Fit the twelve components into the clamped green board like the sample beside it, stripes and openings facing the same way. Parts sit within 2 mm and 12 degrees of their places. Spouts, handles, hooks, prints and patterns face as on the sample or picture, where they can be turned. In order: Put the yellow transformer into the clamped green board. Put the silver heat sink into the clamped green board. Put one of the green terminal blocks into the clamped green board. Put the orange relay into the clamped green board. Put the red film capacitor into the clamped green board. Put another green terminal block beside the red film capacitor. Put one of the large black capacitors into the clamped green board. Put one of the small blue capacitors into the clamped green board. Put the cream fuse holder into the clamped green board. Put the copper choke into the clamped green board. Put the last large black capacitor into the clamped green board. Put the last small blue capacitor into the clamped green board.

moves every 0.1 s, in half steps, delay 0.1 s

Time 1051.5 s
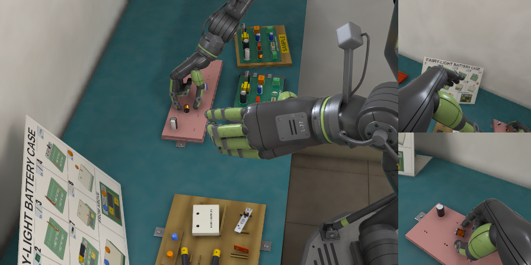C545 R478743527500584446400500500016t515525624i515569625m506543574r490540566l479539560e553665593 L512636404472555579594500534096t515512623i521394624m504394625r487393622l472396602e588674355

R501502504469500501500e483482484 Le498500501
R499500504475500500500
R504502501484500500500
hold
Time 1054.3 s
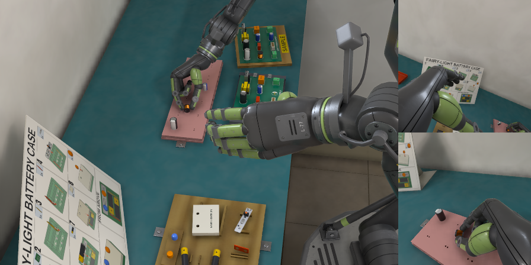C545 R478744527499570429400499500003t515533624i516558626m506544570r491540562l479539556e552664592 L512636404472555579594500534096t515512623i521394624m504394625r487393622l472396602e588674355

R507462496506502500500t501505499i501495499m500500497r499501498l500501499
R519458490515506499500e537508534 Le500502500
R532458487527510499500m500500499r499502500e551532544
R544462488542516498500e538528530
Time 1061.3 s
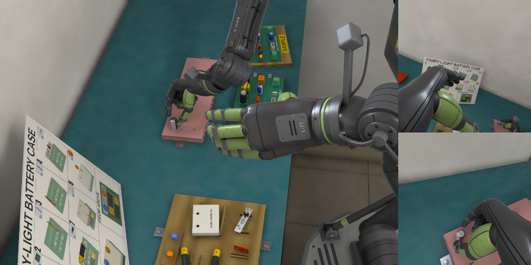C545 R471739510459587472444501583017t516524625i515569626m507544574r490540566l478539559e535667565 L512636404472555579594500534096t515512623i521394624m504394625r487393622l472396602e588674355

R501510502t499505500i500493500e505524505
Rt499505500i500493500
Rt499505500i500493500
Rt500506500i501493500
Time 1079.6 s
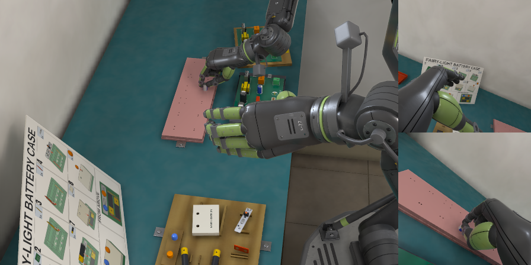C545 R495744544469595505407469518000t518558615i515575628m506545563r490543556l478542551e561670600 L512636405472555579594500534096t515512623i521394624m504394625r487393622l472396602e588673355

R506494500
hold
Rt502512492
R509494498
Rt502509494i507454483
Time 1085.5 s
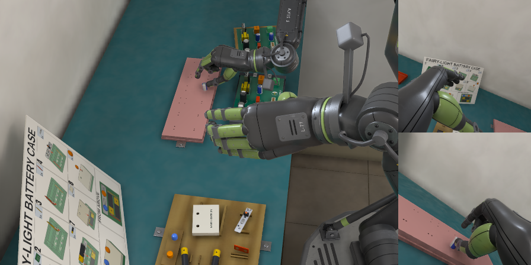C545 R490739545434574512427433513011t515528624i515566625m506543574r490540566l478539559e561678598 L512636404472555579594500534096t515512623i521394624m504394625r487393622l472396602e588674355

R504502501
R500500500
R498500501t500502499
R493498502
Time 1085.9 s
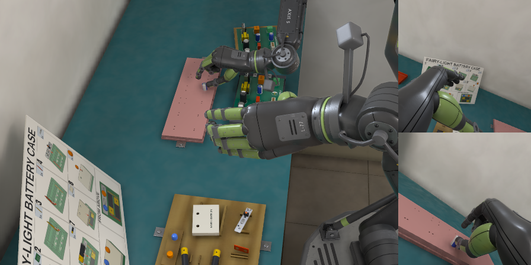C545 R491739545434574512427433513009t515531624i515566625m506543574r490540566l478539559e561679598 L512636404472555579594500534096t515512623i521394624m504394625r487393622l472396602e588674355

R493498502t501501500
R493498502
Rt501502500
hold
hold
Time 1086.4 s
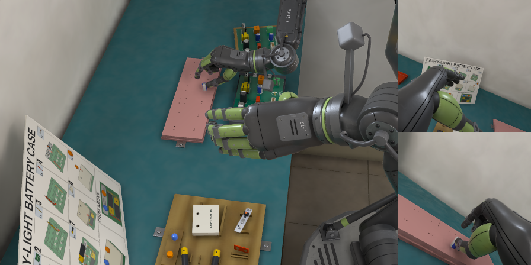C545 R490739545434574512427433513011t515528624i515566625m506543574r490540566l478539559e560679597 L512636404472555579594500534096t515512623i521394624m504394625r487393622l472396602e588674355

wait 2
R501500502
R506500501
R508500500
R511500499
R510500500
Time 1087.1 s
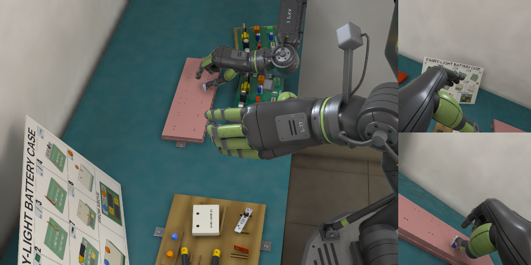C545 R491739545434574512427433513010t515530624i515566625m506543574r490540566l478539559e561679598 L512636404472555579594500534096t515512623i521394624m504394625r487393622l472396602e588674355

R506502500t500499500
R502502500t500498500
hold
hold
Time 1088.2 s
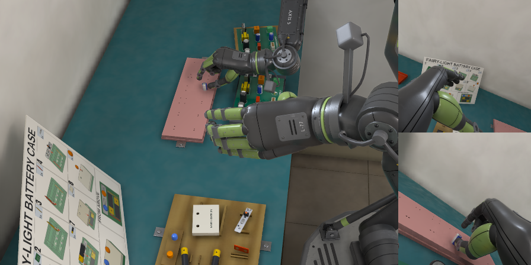C545 R491740545434574512427433513011t515528624i515566625m506543574r490540566l478539559e561679598 L512636404472555579594500534096t515512623i521394624m504394625r487393622l472396602e588674355

R497498503e495496497
Re493494496
R498496501
R498496501
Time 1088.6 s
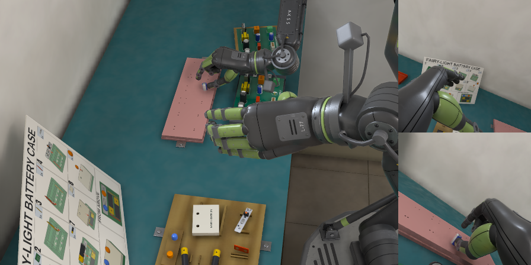C545 R491740546434574512427433513011t515528624i515566625m506543574r490540566l478539559e560679597 L512636404472555579594500534096t515512623i521394624m504394625r487393622l472396602e588674355

R498496501
hold
Rt500502500
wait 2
Rt500503500
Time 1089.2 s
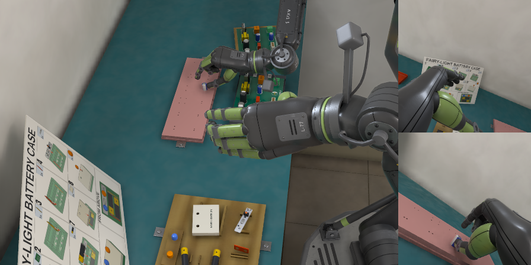C545 R490740546434574512427433513013t515527625i515566625m506543574r490540566l478539559e560678597 L512636404472555579594500534096t515512623i521394624m504394625r487393622l472396602e588674355

hold
Rt500504500
hold
R498498501
R493498502
Rt500504499
R495498503t500505499
Rt500506499
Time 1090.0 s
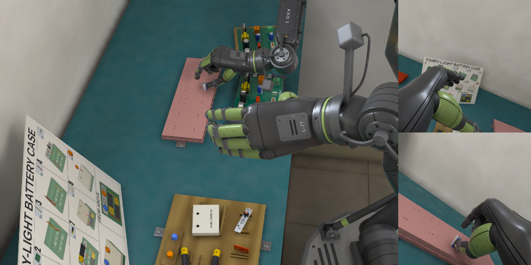C545 R490740546434574512427433513014t515526625i515566625m506543574r490540566l478539559e560678597 L512636404472555579594500534096t515512623i521394624m504394625r487393622l472396602e587674355

hold
R495498503t501507499
Rt501508498
hold
Rt501509498
hold
R495498503t501509498
R493498504t501510498
R491496504
R489494503t502510498
R489496503t502511498
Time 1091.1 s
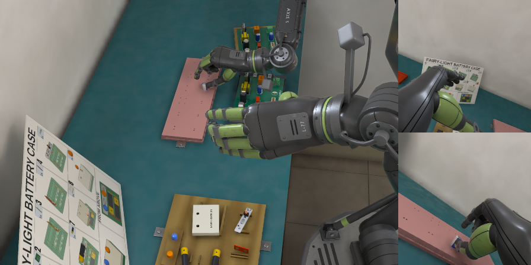C545 R490739546435575511426434513014t514526625i515566625m506543574r490540566l478539559e560678597 L513636404472555579594500534096t515512623i521394624m504394625r487393622l472396602e587674355

hold
Rt502513497
hold
Rt502514497
R488496505t502514497
R486494505t502515497
R484494504
R482494506t503516497
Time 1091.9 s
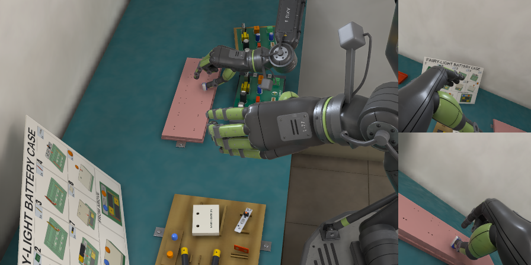C545 R489739546435575511426434513014t514525625i515566625m506543574r490540566l478539559e560678597 L513636404472555579594500534096t515512623i521394624m504394625r487393622l472396602e587674355

Rt503517496
Rt503518496
Rt503519496
Rt503520495
Rt503521495
Rt503522495
R482494506
R480492505t503523494
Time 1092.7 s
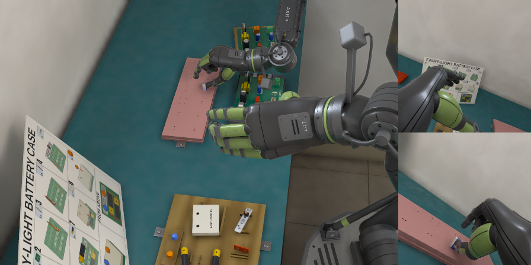C545 R489739546435575511426434513015t515524625i515566625m506543574r490540566l478539559e560678598 L513636404472555579594500534096t515512623i521394624m504394625r487393622l472396602e587674355

R478492505
Rt504524493
Rt504525493
Rt504526493
Rt504527492
Rt504528492
R478492507
R476492506t505529491
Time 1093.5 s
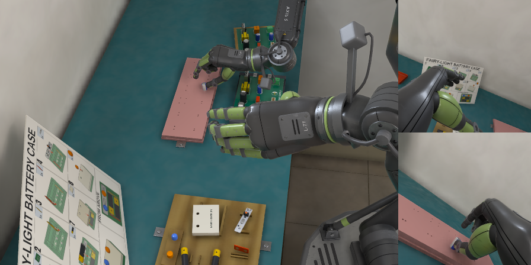C545 R489739546436576511425435513015t514524625i515566625m506543574r490540566l478539559e560677598 L513636404472555579594500534096t515512623i521394624m504394625r487393622l472396602e587674355

R474490506t505530491
R473490508t505530490
R473490508t505531490
Rt505532489
hold
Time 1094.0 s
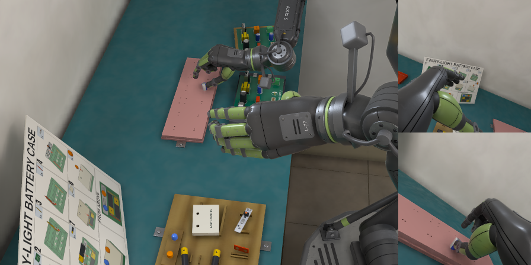C545 R489739546436576511425435513016t514524625i515566625m506543574r490540566l478539559e560677598 L513636404472555579594500534096t515512623i521394624m504394625r487393622l472396602e587674355

Rt506533489
hold
R471490507
R471488507
R469488507t505534488
R468488506
hold
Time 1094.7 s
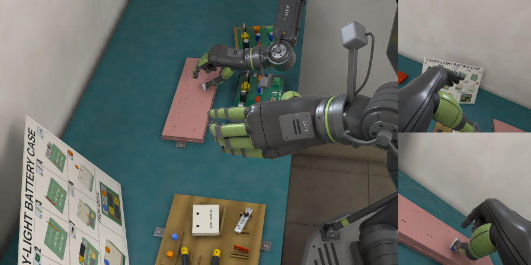C545 R489739546437577511425436513017t514523625i515566625m506543574r490540566l478539559e560677598 L513636404472555579594500534096t515512623i521394624m504394625r487393622l472396602e587674355

hold
hold
R469488509
R467488508
R467488510
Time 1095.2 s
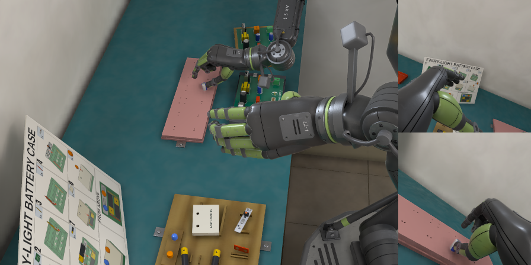C545 R488738546437577511424436513018t514521625i515566625m506543574r490540566l478539559e560677598 L513636404472555579594500534096t515512623i521394624m504394625r487393622l472396602e587674355

R465488510t506537487
hold
Rt507538487
Rt507539487
hold
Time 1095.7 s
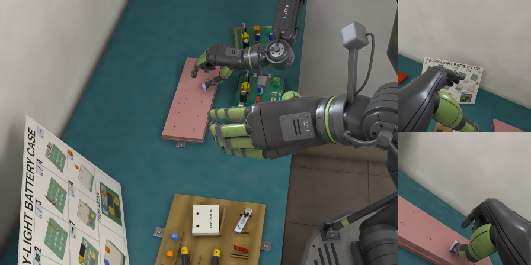C545 R488738546437577511424436513020t513519625i515566625m506543574r490540566l478539559e560677598 L513636404472555579594500534096t515512623i521394624m504394625r487393622l472396602e587674355

hold
hold
R467488510
R465488510
R465488510
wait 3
R465488510
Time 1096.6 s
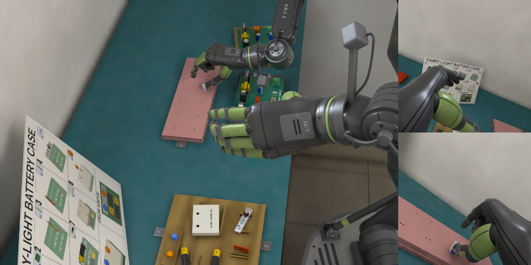C545 R488738546437577511424436513022t514518625i515566625m506543574r490540566l478539559e560676598 L513636404472555579594500534096t515512623i521394624m504394625r487393622l472396602e587674355

hold
R465486510
R463486509
hold
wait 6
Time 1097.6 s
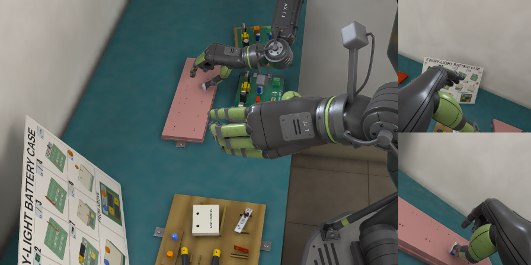C545 R487737546438577511424437513023t513516625i515566625m506543574r490540566l478539559e560676598 L513636404472554579594500534096t515512623i521394624m504394625r487393622l472396602e587674355

hold
hold
Rt506542487
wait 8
R466490512
hold
R464490512t507542487
hold
hold
hold
hold
R465492510
hold
hold
hold
hold
hold
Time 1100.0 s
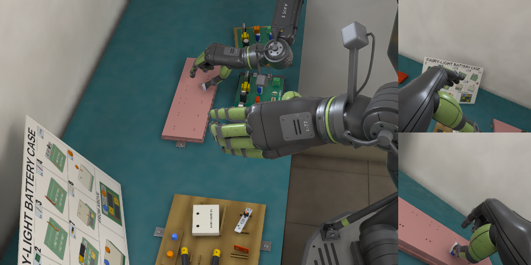C545 R487737546438577511424437513023t513516625i515566625m506543574r490540566l478539559e560676597 L513636404472554579594500534096t515512623i521394624m504394625r487393622l472396602e587674355

hold
hold
hold
hold
hold
hold
hold
hold
hold
hold
hold
hold
Rt508542487
hold
hold
hold
R464492512
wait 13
Rt507542487
hold
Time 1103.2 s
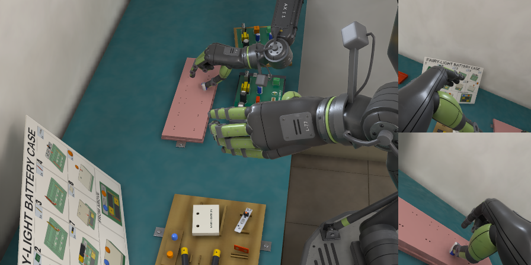C545 R487737546438577511424437513023t513516625i515566625m506543574r490540566l478539559e560676598 L513636404472554579594500534096t515512623i521394624m504394625r487393622l472396602e587674355

hold
hold
hold
hold
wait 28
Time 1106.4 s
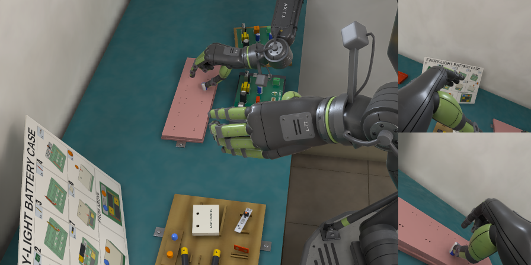C545 R487737546438577511424437513023t513516625i515566625m506543574r490540566l478539559e560676598 L513636404472554579594500534096t515512623i521394624m504394625r487393622l472396602e587674355

hold
R464494512
hold
hold
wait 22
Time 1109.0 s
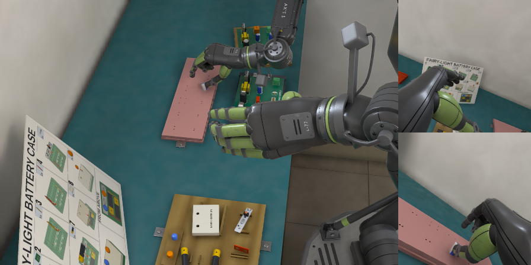C545 R487737546438577511424437513023t513516625i515566625m506543574r490540566l478539559e560676598 L513636404472554579594500534096t515512623i521394624m504394625r487393622l472396602e587674355

hold
hold
hold
hold
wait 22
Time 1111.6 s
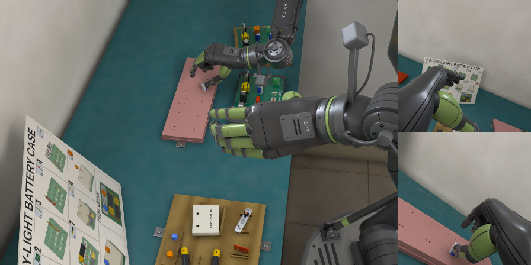C545 R487737546437577511424437513023t513516625i515566625m506543574r490540566l478539559e560676598 L513636404472554579594500534096t515512623i521394624m504394625r487393622l472396602e587674355

hold
hold
hold
hold
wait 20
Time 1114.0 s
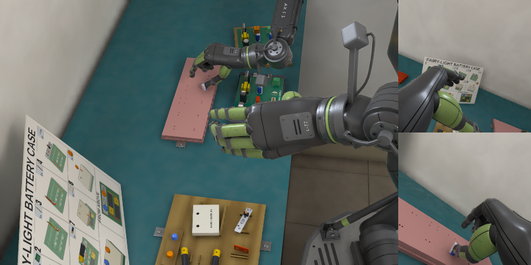C545 R487737546437577511424437513023t513516625i515566625m506543574r490540566l478539559e560676598 L513636404472554579594500534096t515512623i521394624m504394625r487393622l472396602e587674355

hold
hold
hold
hold
hold
hold
R464496512
hold
Rt507542487
hold
hold
hold
Rt507542487
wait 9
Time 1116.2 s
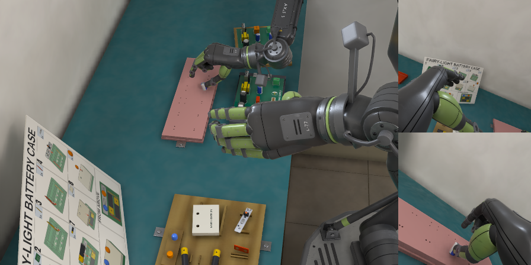C545 R487737546438577511424437513023t513517625i515566625m506543574r490540566l478539559e560676597 L513636404472554579594500534096t515512623i521394624m504394625r487393622l472396602e587674355

hold
hold
hold
hold
hold
Rt508542487
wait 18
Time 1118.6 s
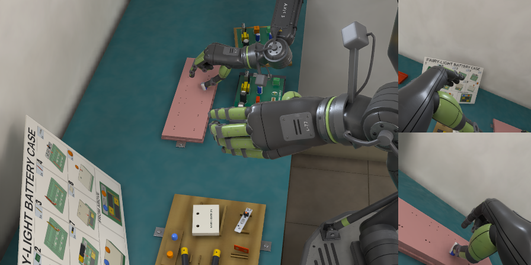C545 R487737546438577511424437513023t513517625i515566625m506543574r490540566l478539559e560676598 L513636404472554579594500534096t515512623i521394624m504394625r487393622l472396602e587674355

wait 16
Rt508542487
hold
hold
hold
hold
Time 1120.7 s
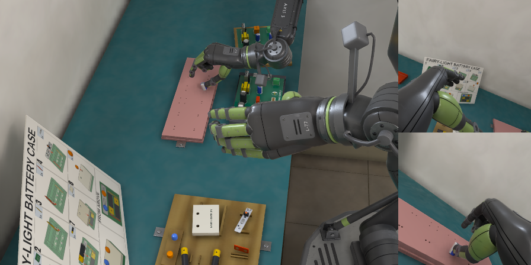C545 R487737546438577511424437513023t513517625i515566625m506543574r490540566l478539559e560676598 L513636404472554579594500534096t515512623i521394624m504394625r487393622l472396602e587674355

hold
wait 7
R464498512500502508500
R464498512501502504500
R464498514500502502500
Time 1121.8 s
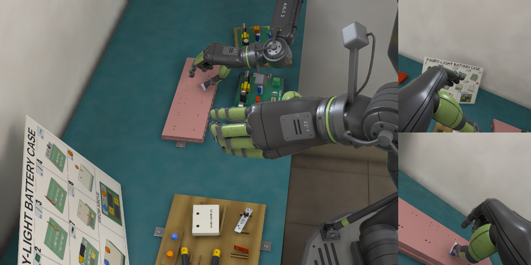C545 R486737546439578510423438513023t513517625i515566625m506543574r490540566l478539559e560676598 L513636404472554579594500534096t515512623i521394624m504394625r487393622l472396602e587674355

R464500514499502504500
R464500512500502506500
hold
hold
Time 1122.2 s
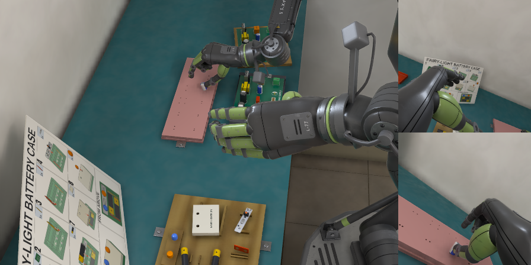C545 R486738546442581510420441514023t513517625i515566625m506543574r490540566l478539559e560675598 L514636404472554579594500534096t515512623i521394624m504394625r487393622l472396602e587674355

hold
hold
hold
hold
hold
Rt509541487
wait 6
Rt508540488
hold
hold
hold
hold
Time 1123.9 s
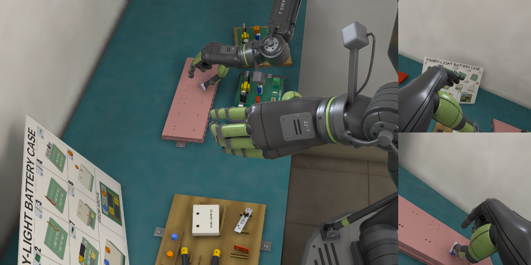C545 R486738546442581510420441514022t513517625i515566625m506543574r490540566l478539559e560675598 L513636404472554579594500534096t515512623i521394624m504394625r487393622l472396602e587674355

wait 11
Rt508539489
hold
hold
hold
R466500512500502508500e490498491
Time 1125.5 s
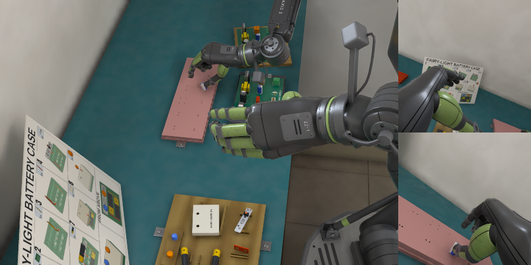C545 R486738546442581510420441514023t513517625i515566625m506543574r490540566l478539559e560675598 L513636404472554579594500534096t515512623i521394624m504394625r487393622l472396602e587674355

R464502514501502504500
R464502514500502502500
R464502514500502502500
hold
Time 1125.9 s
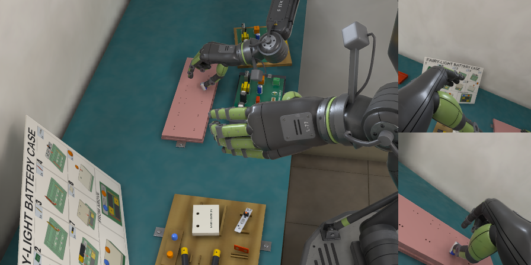C545 R486738546445583509418444514023t514517625i515566625m506543574r490540566l478539559e559673598 L514636404472554579594500534096t515512623i521394624m504394625r487393622l472396602e587674355

R466502512
Rt507540489
hold
hold
Rt506540489
hold
hold
Rt507540488
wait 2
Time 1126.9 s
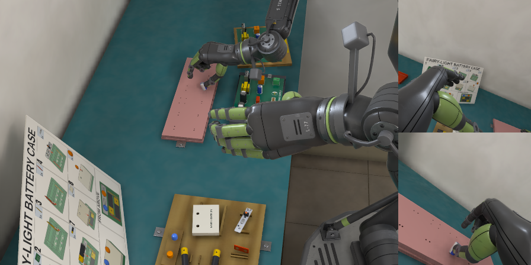C545 R486738546447584509417446514023t513517625i515566625m506543574r490540566l478539559e559673598 L513636404472554579594500534096t515512623i521394624m504394625r487393622l472396602e587674355

hold
hold
Rt507540488
hold
hold
hold
Rt506540488
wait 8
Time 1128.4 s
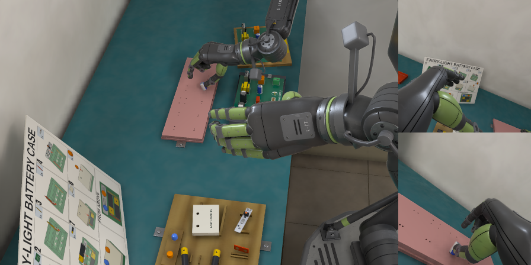C545 R486738546447584509417446514022t513517625i515566625m506543574r490540566l478539559e559673598 L513636404472554579594500534096t515512623i521394624m504394625r487393622l472396602e587674355

Rt507541488
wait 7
R466502514500502506500
R466504514501502502500
R464504514501502502500
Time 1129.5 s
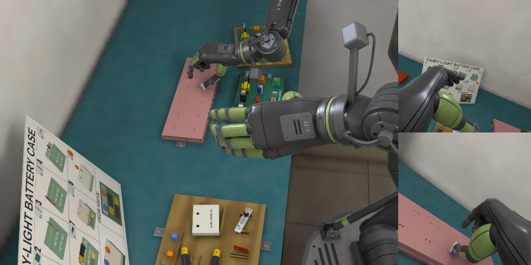C545 R486738546448585508417447515022t513517625i515566625m506543574r490540566l478539559e559673598 L513636404472554579594500534096t515512623i521394624m504394625r487393622l472396602e587674355

R464504514501502502500
R466504514
hold
hold
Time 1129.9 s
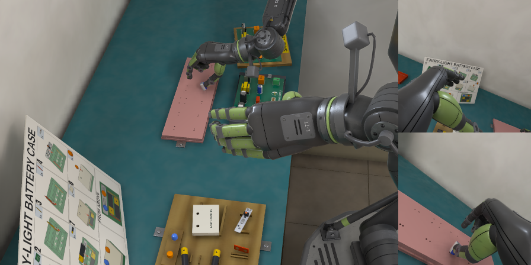C545 R485738546452587508414451515022t513517625i515566625m506543574r490540566l478539559e559671598 L514636404472554579594500534096t515512623i521394624m504394625r487393622l472396602e587674355

Rt506541487
hold
R468504515
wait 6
Rt506540488
hold
hold
hold
hold
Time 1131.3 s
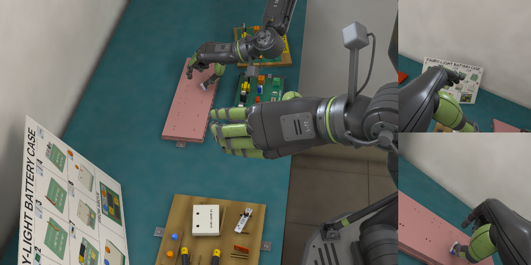C545 R485738546452587508414451515022t513518625i515566625m506543574r490540566l478539559e559671598 L514636404472554579594500534096t515512623i521394624m504394625r487393622l472396602e587674355

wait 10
Rt506539488
hold
Rt506539489
hold
hold
hold
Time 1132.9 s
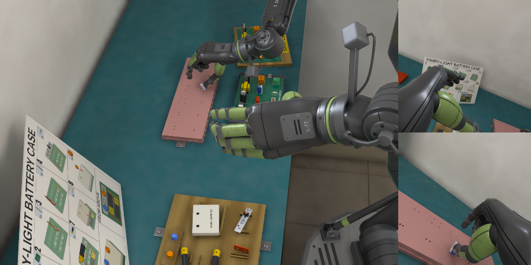C545 R485738546452587508414451515022t513517625i515566625m506543574r490540566l478539559e559671598 L513636404472554579594500534096t515512623i521394624m504394625r487393622l472396602e587674355

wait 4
R468506515500504506500
R468506515500504502500
R466508514500502500500
R468508515501502502500t506539489
